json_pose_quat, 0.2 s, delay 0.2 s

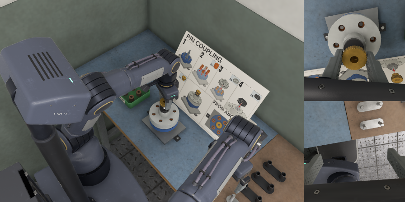R 351 -231 276, 0 0 -100, 0 -100 0, 110. L 411 138 165, 0 0 -100, 17 99 0, 38. Base. Camera -32 -420 1133, 34 49 -80, 82 -57 0
{"right": {"position": [0.351, -0.231, 0.276], "rotation": [0.000, -1.000, 0.000, 0.001], "gripper": 0.110}, "left": {"position": [0.411, 0.138, 0.165], "rotation": [0.000, -0.084, -0.996, 0.001], "gripper": 0.038}, "base": [0.000, 0.000, 0.000]}

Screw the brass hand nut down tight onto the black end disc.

{"left": {"position": [0.411, 0.138, 0.157], "gripper": 0.025}}
